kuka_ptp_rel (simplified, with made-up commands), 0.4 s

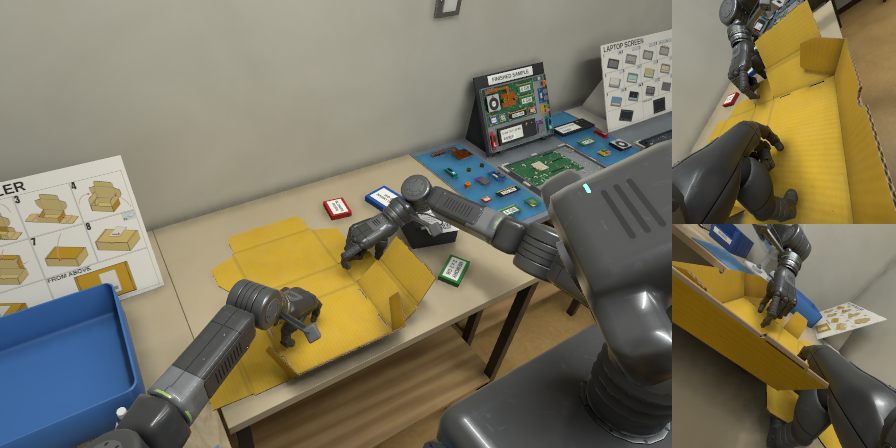R joints 67 23 -58 46 112 -73 -83, 591 -102 798, 0 31 -95, 1 95 31, 34, tips 15 13 110, 15 80 111, 6 43 75, -10 40 66, -21 39 60. L joints 66 42 -74 100 72 -50 -8, 493 90 793, 3 -3 -100, -49 87 -4, 37, tips 11 -13 118, 15 -86 122, 6 -44 74, -10 -40 66, -22 -39 60. Torso joints 241. Base. Camera -29 321 1566, 66 -38 -65, -48 -88 2

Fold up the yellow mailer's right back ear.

R: PTP_REL {A1 4.17, A2 -3.24, A3 -2.54, A4 -0.12, A5 0.57, A6 1.41, A7 4.66}
R: GRIP(18.3)
R: SET_thumb({thumb_x 0.9, thumb_y 11.9, thumb_z -1.7})
R: SET_index({index_x 1.8, index_y -11.4, index_z -3.4})
R: SET_middle({middle_x 0.0, middle_y 0.8, middle_z -3.2})
R: SET_ring({ring_x 0.0, ring_y -0.1, ring_z -2.4})
R: SET_little({little_x 0.4, little_y 0.0, little_z -3.4})
L: PTP_REL {A1 0.06, A2 0.03, A3 0.02, A4 0.06, A5 0.02, A6 -0.04, A7 0.03}
L: GRIP(47.8)
L: SET_thumb({thumb_x -1.3, thumb_y 0.8, thumb_z -0.4})
L: SET_index({index_x -0.4, index_y -1.2, index_z 0.2})
